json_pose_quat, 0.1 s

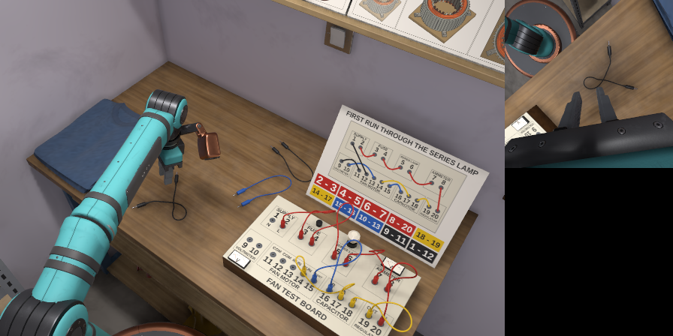R 454 -47 182, -10 14 -99, 84 55 0, 26. Camera -350 -359 1153, 66 6 -75, 9 -100 -1
{"arm": {"position": [0.454, -0.047, 0.182], "rotation": [0.075, -0.475, -0.876, -0.038], "gripper": 0.026}}

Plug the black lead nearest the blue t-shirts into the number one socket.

{"arm": {"position": [0.471, 0.013, 0.141], "rotation": [0.150, -0.481, -0.860, -0.082]}}
